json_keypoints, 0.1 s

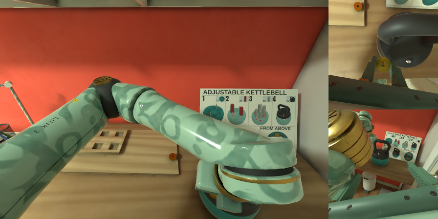R 108 -347 282, 80 57 -19, 59 -72 35, 110. L 410 -13 165, 37 7 -93, 14 -99 -2, 31. Base. Head 22 31. Camera 191 33 501, 79 32 -52, 37 -93 0
{"right": {"points": [11.6, -414.7, 304.7, 69.1, -299.7, 259.0, 146.4, -393.6, 305.0]}, "left": {"points": [365.9, -20.8, 276.2, 413.3, -37.7, 164.3, 406.1, 12.7, 165.3]}, "base": [0.0, 0.0, 0.000], "head": [0.381, 0.544]}

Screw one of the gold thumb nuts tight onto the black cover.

{"right": {"points": [11.1, -414.6, 304.8, 68.7, -299.5, 259.1, 145.9, -393.4, 305.2]}, "left": {"points": [360.0, -67.9, 280.7, 406.8, -76.4, 169.2, 401.0, -42.2, 169.6]}}
